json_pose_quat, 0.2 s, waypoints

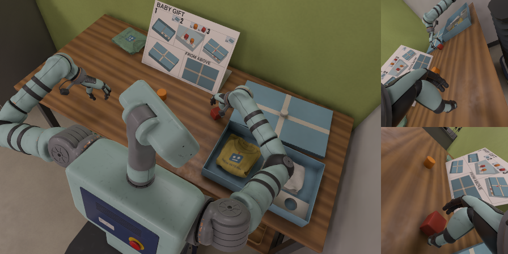R 594 1 49, -1 0 -100, 53 85 -1, 63, tips 13 2 105, 18 77 106, 3 77 106. L 339 416 117, 0 0 -100, -66 75 0, 32, tips 13 -17 105, 18 -62 106, 3 -62 105. Base. Camera -125 -200 994, 51 22 -83, 49 -87 7
{"right": {"position": [0.594, 0.001, 0.049], "rotation": [0.002, -0.275, -0.961, 0.002], "gripper": 0.063, "thumb": [0.013, 0.002, 0.105], "index": [0.018, 0.077, 0.106], "middle": [0.003, 0.077, 0.106]}, "left": {"position": [0.339, 0.416, 0.117], "rotation": [0.000, -0.356, 0.935, -0.001], "gripper": 0.032, "thumb": [0.013, -0.017, 0.105], "index": [0.018, -0.062, 0.106], "middle": [0.003, -0.062, 0.105]}, "base": [0.000, 0.000, 0.000]}

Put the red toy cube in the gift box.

{"right": {"position": [0.593, 0.001, 0.046], "index": [0.018, 0.078, 0.106]}, "left": {"position": [0.338, 0.416, 0.112]}}
